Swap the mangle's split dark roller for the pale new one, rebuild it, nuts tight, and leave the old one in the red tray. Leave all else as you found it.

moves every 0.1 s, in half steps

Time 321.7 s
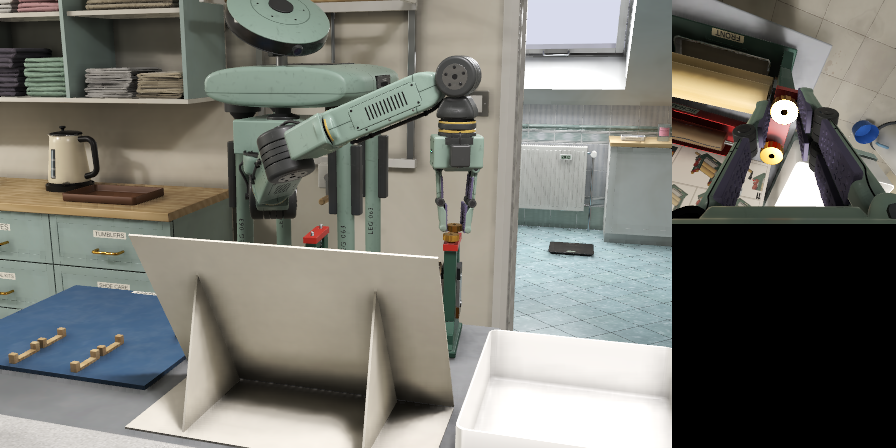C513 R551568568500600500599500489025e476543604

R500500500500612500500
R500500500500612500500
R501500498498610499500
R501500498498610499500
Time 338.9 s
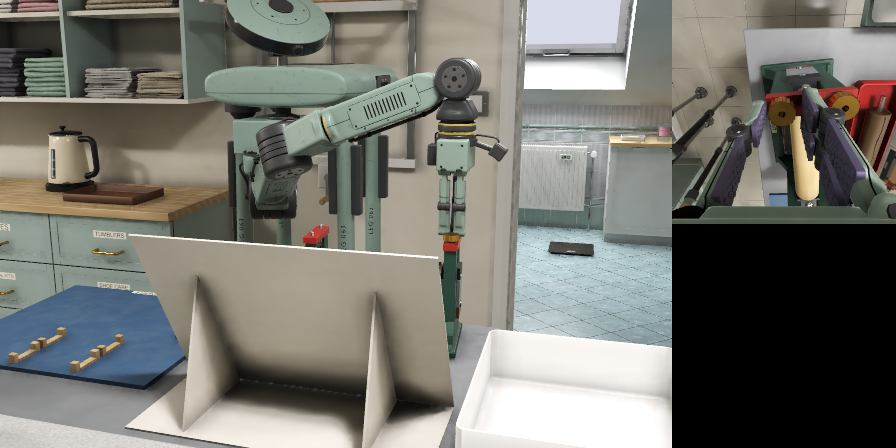C513 R551569568500600500466500406034e475542604

R500500500500390500500
R502500501500390500500
R500500500500390500500
R500500500500392500500
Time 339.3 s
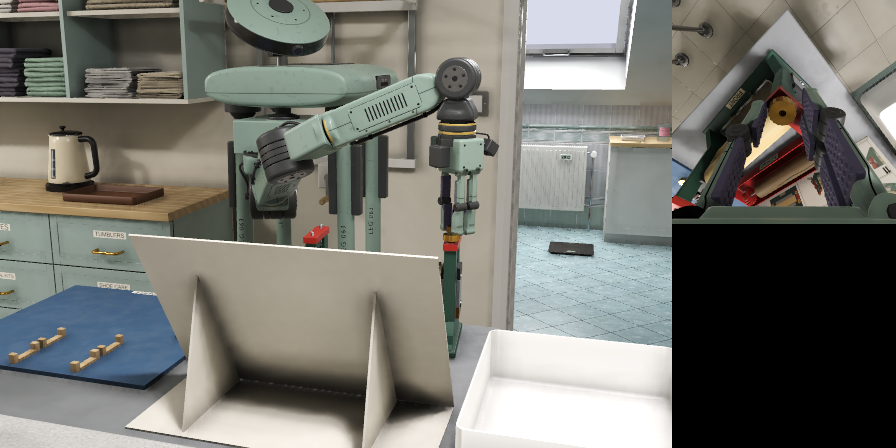C513 R551569568500600500558500418034e476544603

R500500500500392500500
R500500500500392500500e499496502
R500500500500394500500
R500500500500388500500
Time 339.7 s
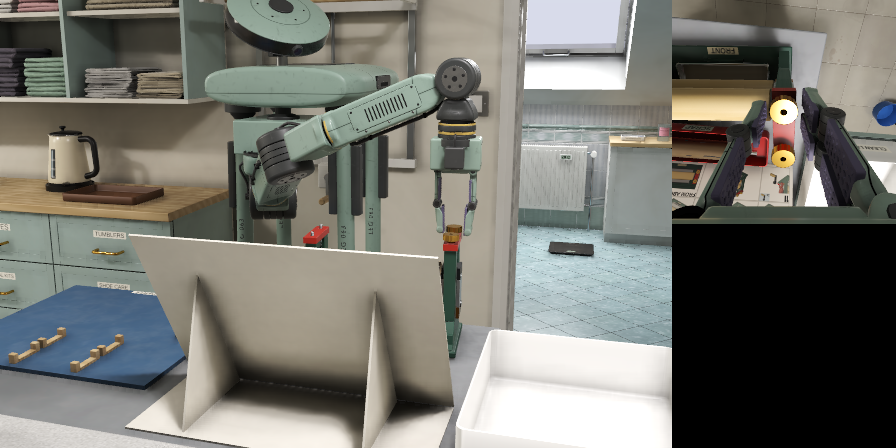C513 R551569568500600500599500487034e476544603

R500500500500390500500
R500500500500390500500
R500500500500398500488
R500500500500436500500
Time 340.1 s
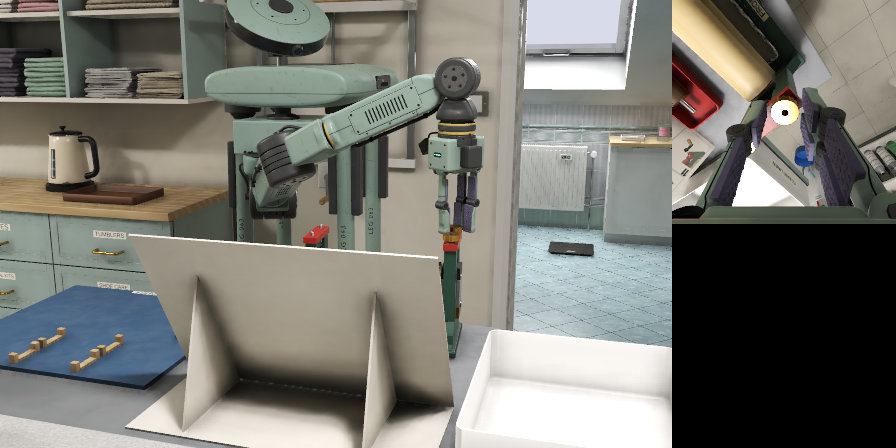C513 R551569568500600500577500563034e476546603

hold
R500502500500496500500
R498502499500500500493
hold
